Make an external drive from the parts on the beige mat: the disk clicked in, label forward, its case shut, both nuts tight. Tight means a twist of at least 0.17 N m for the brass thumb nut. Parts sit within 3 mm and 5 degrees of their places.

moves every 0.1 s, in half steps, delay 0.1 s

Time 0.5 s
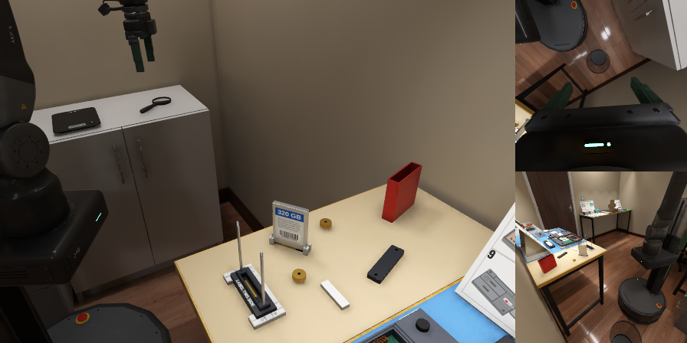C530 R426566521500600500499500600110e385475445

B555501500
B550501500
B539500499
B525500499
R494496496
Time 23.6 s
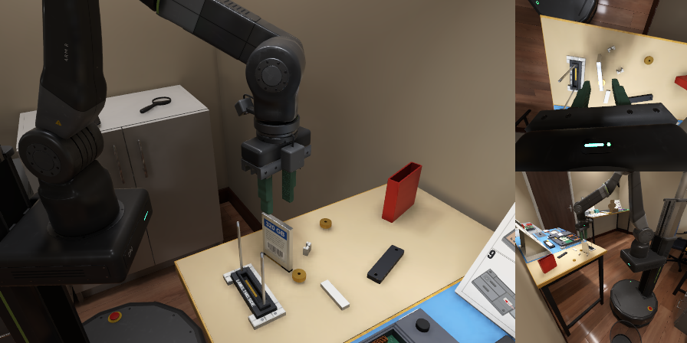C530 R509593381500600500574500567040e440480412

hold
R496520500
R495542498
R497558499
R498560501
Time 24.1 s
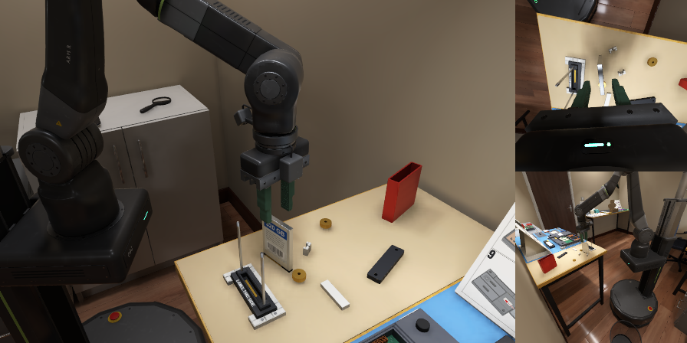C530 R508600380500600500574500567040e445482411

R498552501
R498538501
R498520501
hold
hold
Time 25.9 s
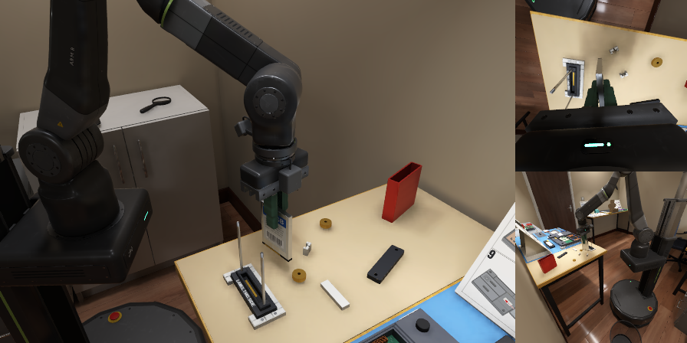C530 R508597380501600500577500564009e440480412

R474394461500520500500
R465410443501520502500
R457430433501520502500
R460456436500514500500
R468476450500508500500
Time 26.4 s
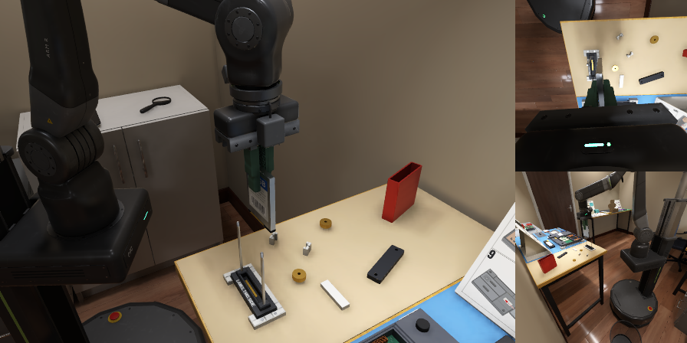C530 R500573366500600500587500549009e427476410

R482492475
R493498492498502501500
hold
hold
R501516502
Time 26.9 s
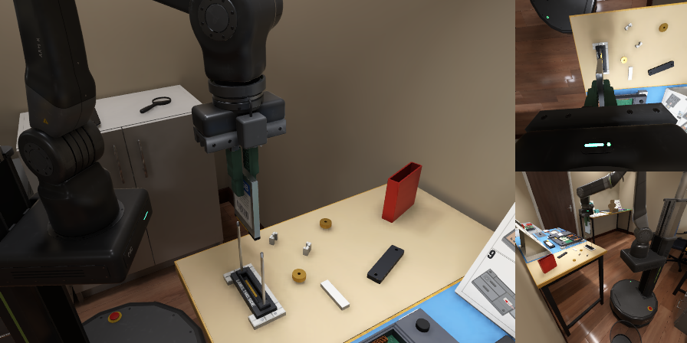C530 R496572361500600500589500546009e427476409

R501536504
R501556504
R501566502
R498574501
R498576501
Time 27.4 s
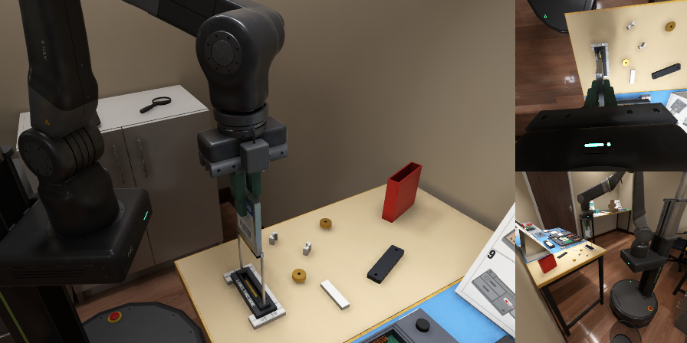C530 R497585361500600500589500546009e433478406

R498574501
R499566503
R499552503
R498536501
R498526501
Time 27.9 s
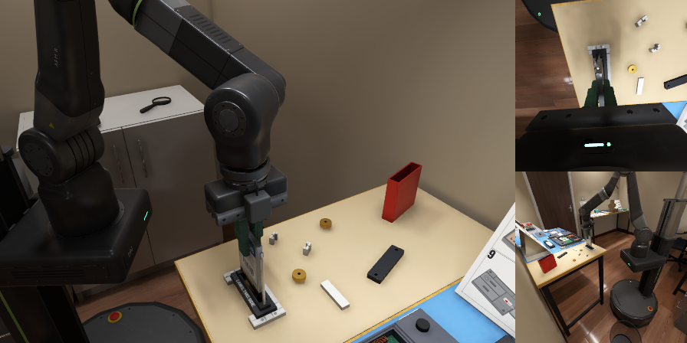C530 R497601361500600500589500546009e441481403

R498522501
R499520503
R499516503
R499518503
R498524501
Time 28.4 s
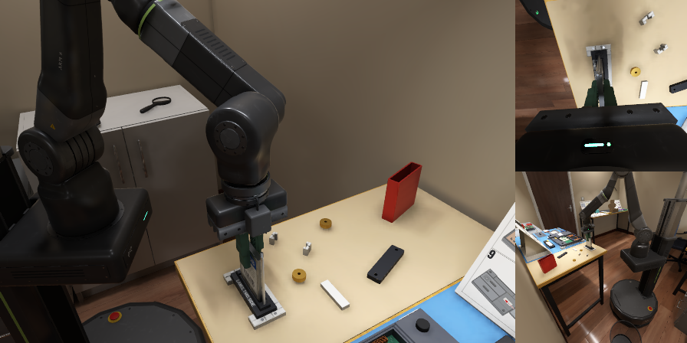C530 R497606361500600499589500546009e444483402

hold
R499522503
R499514503
R499504503
R499496503
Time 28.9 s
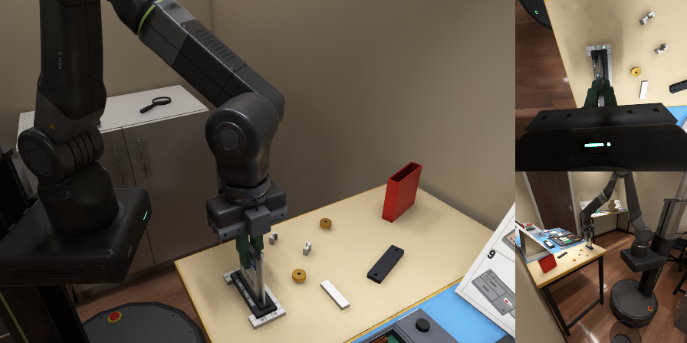C530 R497607361500600499589500546009e444483402

R499488503
R499486503
hold
hold
hold
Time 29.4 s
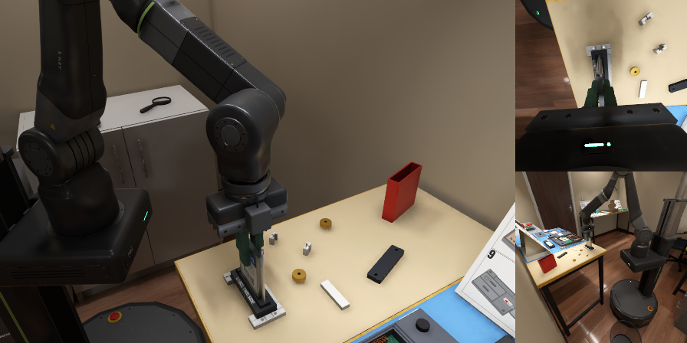C530 R497605361500600499589500546009e444483402

R498504501
R498510501502500499521
R499508503
hold
hold
hold
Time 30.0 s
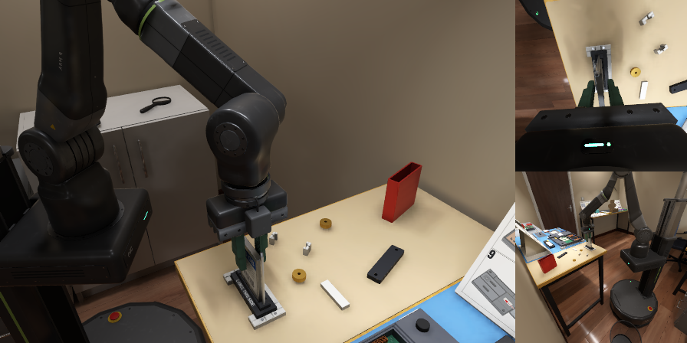C530 R497607361500600500589500546030e445483402

hold
R498496501
R498478501
R501454502
R511432511500508500500
R528422523500516500504
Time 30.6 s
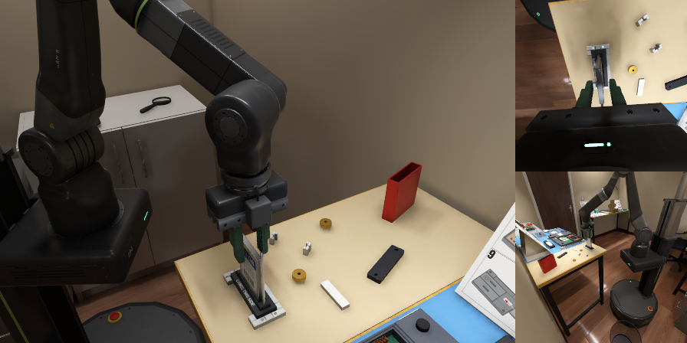C530 R497600361500600500589500546030e442482403

R558434544500530500500
R582454560500540500508
R596472570500546500500
R599482571500548500508
R599490571500548500500
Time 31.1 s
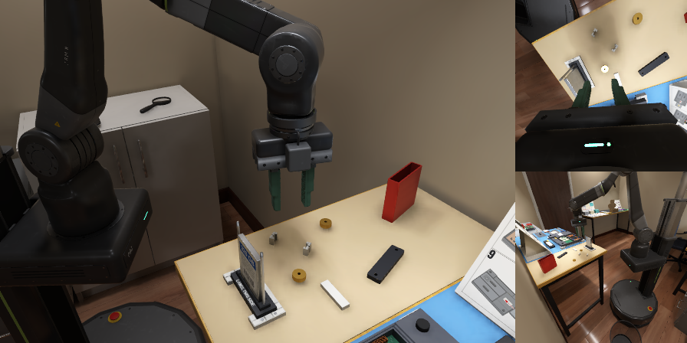C530 R519587377500600500599500510042e446482410

R599494571500548500505
R599498573501548497500
R599502573501548497503
R599506571501548497500
R599508571499548498500
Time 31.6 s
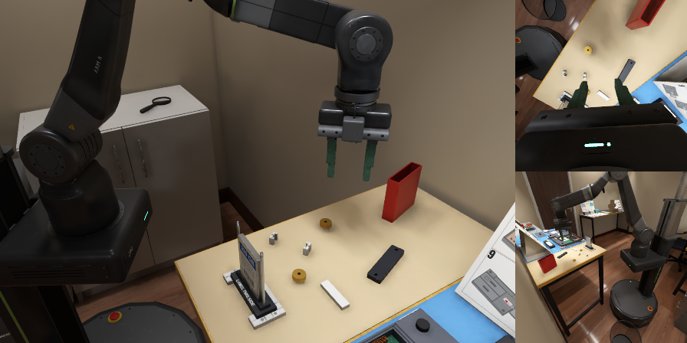C530 R546587396500600500594500466050e463492417

R599510571500548500500
R596514570502548499500
R590518566501542497500
R580516557501536497500
R562514544501524497500
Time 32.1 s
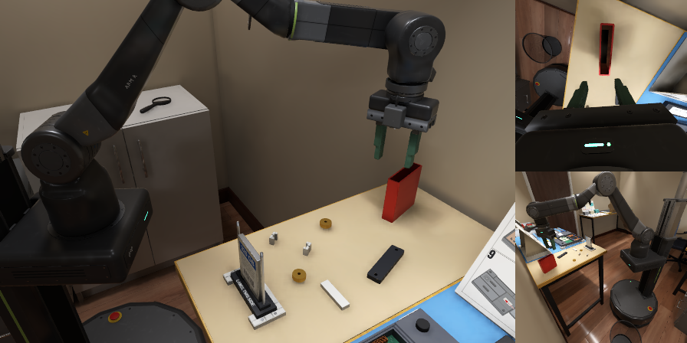C530 R569590413500600500575500434050e479505424

R542512531499514498500
R520506518
hold
hold
hold
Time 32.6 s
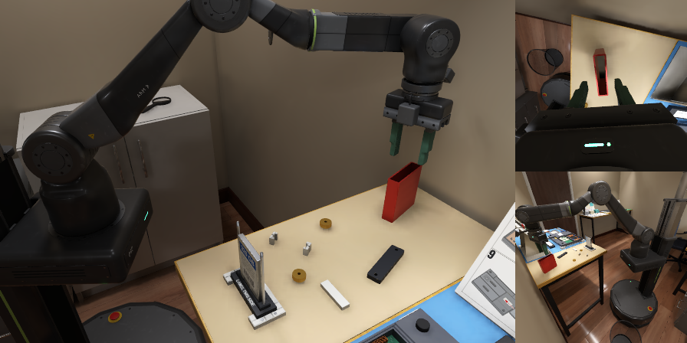C530 R577592418500600499569499427050e486514428

hold
hold
R499498498
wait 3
R497520499
R497542499
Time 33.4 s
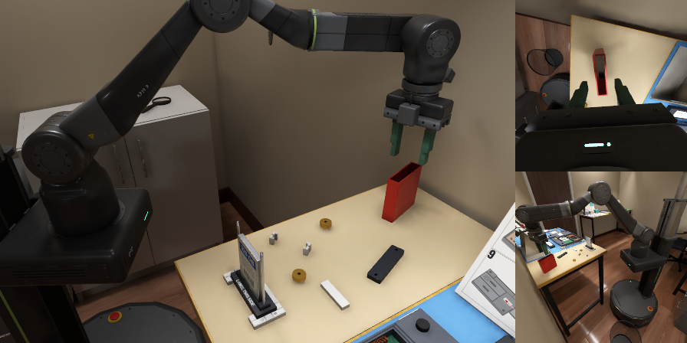C530 R577593418500600499569499428050e487515427

R498558501
R498560501
R498552501
R498538501
R497520499502500499500
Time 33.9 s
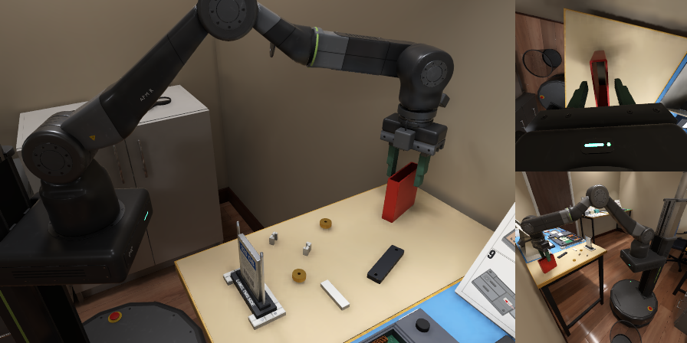C530 R577607418500600499569499428050e490519428

hold
hold
R498498501500500500460
R498498501500500500460
R498498501500500500460
hold
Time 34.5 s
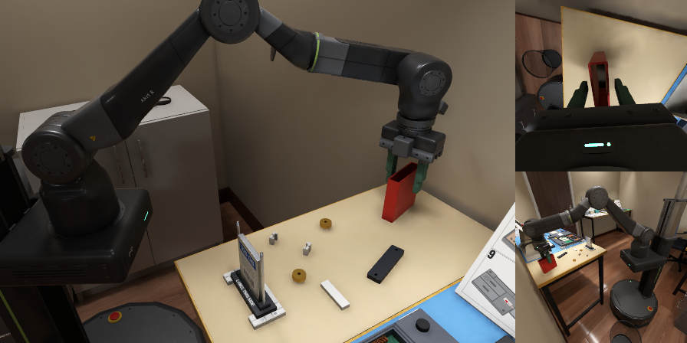C530 R577609418500600500569500428050e490519427

hold
R498498501500500500471
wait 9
R495476498500496500500
R486452492500492500500
R465432477499482498500
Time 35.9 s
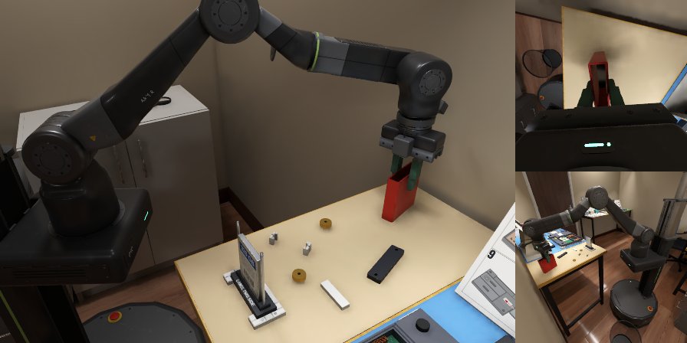C530 R577606418500600500570500429026e488517427

R442428461500472500500
R424430448500462500500
R415440443500458500500
R411448438500456500500
R409454437499456503500
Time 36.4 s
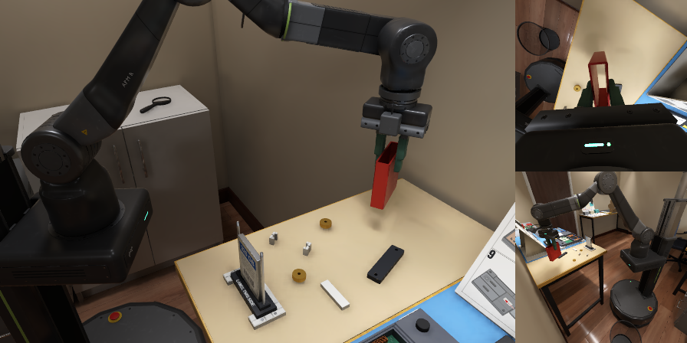C530 R562591407501600500587499450026e475501422

R406458436499456503500
R406460436500456500500
R405464434500456500500
R403468435498456501500
R403470435499456503500
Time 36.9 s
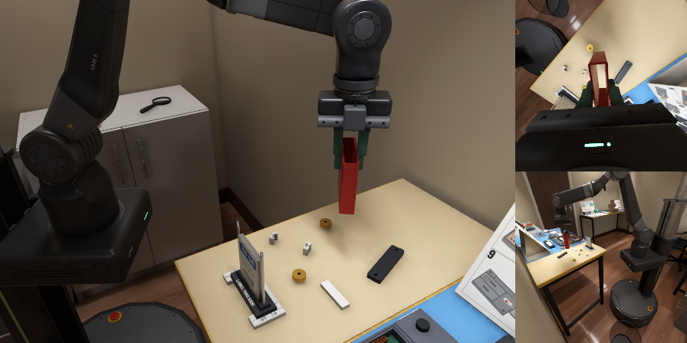C530 R535580388501600500600499493026e451484414

R403470435499456503500
R403474433500456500500
R403478433500458500500
R406482436498462501500
R415484441498466501500
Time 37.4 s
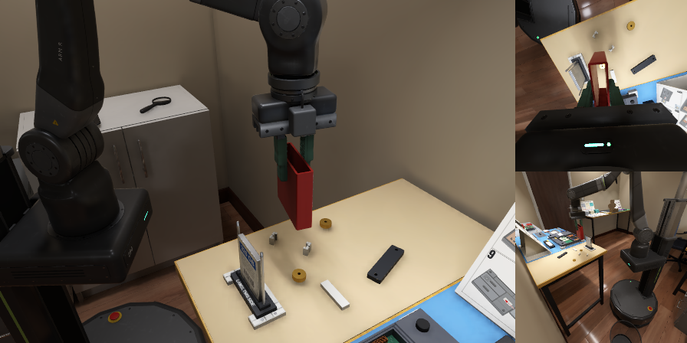C530 R510573370501600501595499532026e433477410

R430488454499476503500
R450494466501486502500
R474498482
hold
R498498501498500501500
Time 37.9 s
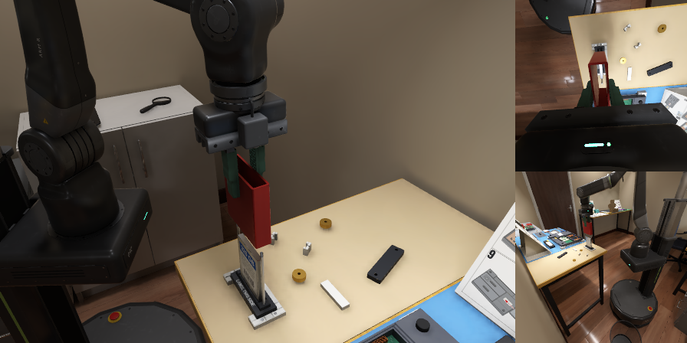C530 R497572361500600501589499546026e427476409

hold
R499500503
R501520502
R501544502
R500568500
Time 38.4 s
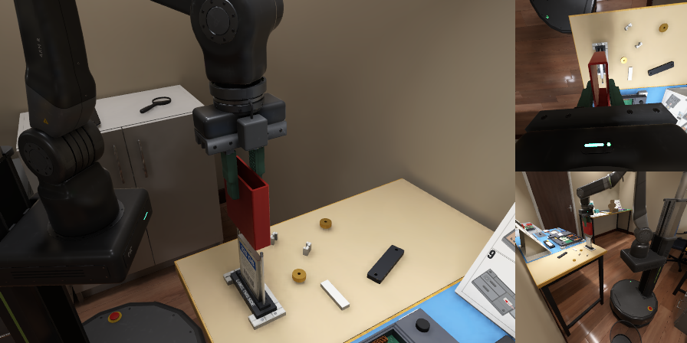C530 R497575361500600500589500546026e429476408

R500582500
R498588501
R499586503
R499572503
R498556501
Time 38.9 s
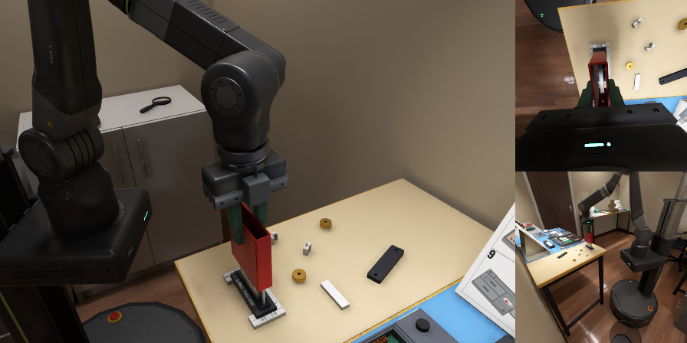C530 R497597361500600500589500546026e440481403

R496540501
R496526501
R499514503
hold
hold
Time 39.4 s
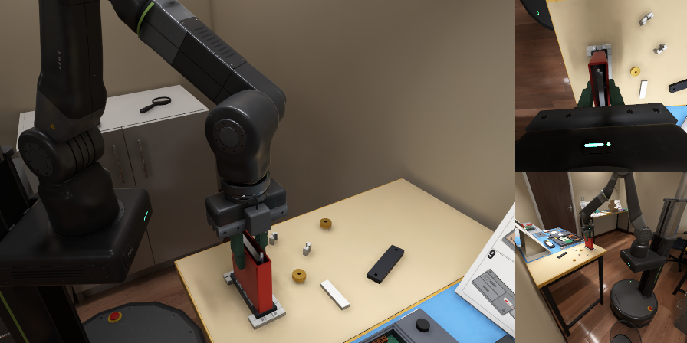C530 R497605361500600500589500547026e444483402

R498502501499500498518
hold
hold
R498502501500500500500
hold
